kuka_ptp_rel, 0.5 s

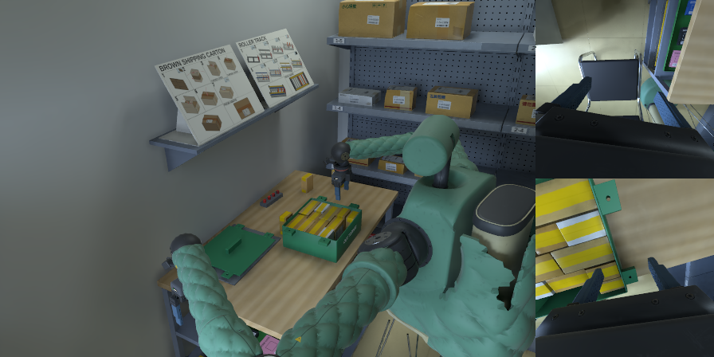R joints 83 65 -82 127 84 -98 50, 613 -323 167, 2 -12 -99, 18 -98 12, 78. L joints 60 103 -58 126 97 -88 24, 474 605 223, 0 0 -100, 0 -100 0, 110. Torso joints 630. Base. Camera -370 1120 1103, 64 -63 -44, -72 -69 -5

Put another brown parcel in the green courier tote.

R: PTP_REL {A1 -0.19, A2 -2.30, A3 0.66, A4 -15.52, A5 -0.12, A6 2.43, A7 -11.46}
R: GRIP(83.0)
L: PTP_REL {A1 -0.09, A2 0.11, A3 -0.21, A4 0.05, A5 -0.10, A6 0.31, A7 -0.07}
SET_torso({t1 2.0})
